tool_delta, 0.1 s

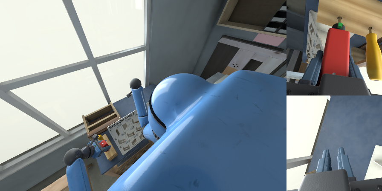R -53 591 614, -1 82 58, 86 30 -41, 17. L -262 737 206, 40 79 47, -76 0 65, 46. Base. Head -55 47. Camera 1761, 0 73 68, 100 0 0

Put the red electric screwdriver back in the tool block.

R500500500 L500500500500500500520 B500500500 E500500
